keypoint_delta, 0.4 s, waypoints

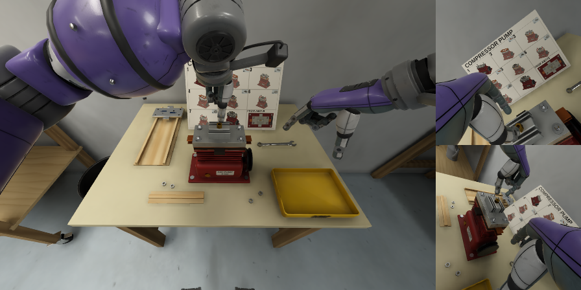R 204 229 225, 0 100 0, -67 0 74, 69, tips 15 -10 124, 15 103 124, 6 44 74, -10 40 66. L 8 219 310, 0 100 0, 0 0 -100, 13, tips 15 -27 124, 15 -67 126, 6 -44 74, -10 -40 66. Base. Head 0 48. Camera 476, 0 74 67, 100 0 0

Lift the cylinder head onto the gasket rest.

R500500500497500503503500497t500500500i501500501r500500500 L500500500500500417500500583t499558487i504442486m496431540r495441547 B500500500
